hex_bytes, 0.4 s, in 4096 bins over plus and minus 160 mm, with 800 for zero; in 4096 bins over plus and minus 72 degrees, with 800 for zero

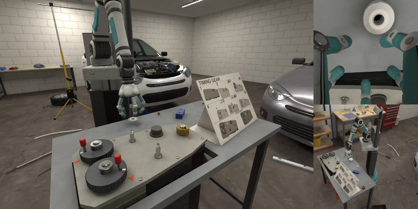R -137 293 725, 6 99 -10, 90 -10 -42, 78, tips 0 -47 147, 45 -15 146, 27 38 146, -28 38 146, -45 -14 146. Base. Camera 385, -1 33 94, 100 2 0

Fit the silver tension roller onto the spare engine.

A466B094387885376C825800800800800800800800800800800800800800800800800800800
